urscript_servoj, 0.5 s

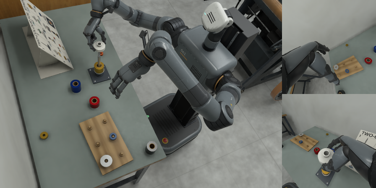R joints 6 59 34 123 94 -95 33, 459 -346 1039, -11 52 -85, 99 13 -5, 35, tips 17 11 124, 27 80 125, 6 45 64, -14 43 57. L joints 110 49 -54 79 -101 103 -129, 534 13 1235, 0 0 -100, -100 0 0, 96, tips 17 13 122, 29 -106 123, 6 -107 125, -18 -107 121. Torso joints 554. Base. Camera 870 414 2058, -38 -35 -86, -82 55 14
servoj([0.0966, 1.0217, 0.5869, 2.1424, 1.6420, -1.6595, 0.5727]) # right
rq_move(163) # right
set_thumb([0.017, 0.011, 0.124]) # right
set_index([0.027, 0.080, 0.125]) # right
set_middle([0.006, 0.045, 0.064]) # right
set_ring([-0.014, 0.043, 0.057]) # right
servoj([1.9216, 0.8577, -0.9402, 1.3728, -1.7558, 1.7951, -2.2435]) # left
rq_move(0) # left
set_thumb([0.017, 0.013, 0.122]) # left
set_index([0.029, -0.106, 0.123]) # left
set_middle([0.006, -0.107, 0.125]) # left
set_ring([-0.018, -0.107, 0.121]) # left
set_torso([0.554])
set_base([0.000, 0.000, 0.0000])

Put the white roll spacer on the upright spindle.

servoj([0.0073, 0.9461, 0.5493, 2.1705, 1.5644, -1.5986, 0.4998]) # right
rq_move(204) # right
set_thumb([0.018, 0.025, 0.123]) # right
set_index([0.026, 0.067, 0.123]) # right
set_ring([-0.013, 0.043, 0.057]) # right
set_base([0.000, 0.000, -0.0001])
